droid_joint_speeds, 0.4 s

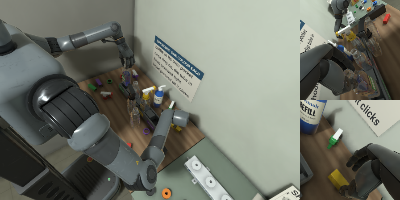R joints 6 42 -25 89 34 -42 13, 564 -335 67, 0 1 -100, 98 18 0, 47, tips 17 15 124, 26 78 125, 6 79 125, -15 79 121. L joints 37 31 -26 86 76 -86 -57, 584 117 230, -1 0 -100, 4 100 0, 18, tips 17 -31 123, 25 -64 124, 6 -66 124, -14 -61 121. Torso joints 785. Base. Camera -6 -488 907, 54 35 -77, 63 -77 9

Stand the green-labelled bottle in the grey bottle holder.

[0.01, 0.00, 0.00, -0.01, 0.00, 0.00, 0.00, 0.51, 0.000, 0.000, 0.000, 0.000, 0.000, 0.000, 0.000, 0.000, 0.000, 0.000, 0.000, 0.000, 0.00, -0.01, -0.01, -0.03, 0.00, 0.01, -0.02, 0.97, 0.000, 0.000, 0.000, 0.000, 0.000, 0.000, 0.000, 0.000, 0.000, 0.000, 0.000, 0.000, 0.000, 0.000, 0.000, 0.000]
